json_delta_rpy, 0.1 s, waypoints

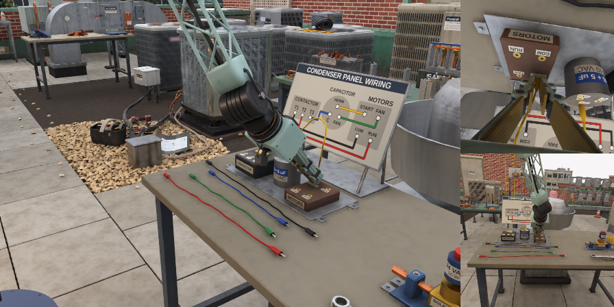R 874 -620 67, 71 -1 -71, 1 100 0, 11. Base. Camera 105 -1343 535, 52 77 -36, 83 -56 -1

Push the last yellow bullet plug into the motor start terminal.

{"arm": {"position": {"x": 0.0, "y": -0.1, "z": -16.2}, "rotation": {"roll": 0.1, "pitch": 0.7, "yaw": -0.1}, "grip": 0.00}, "base": {"forward": -0.4, "left": 0.0, "turn_left": 0.0}}
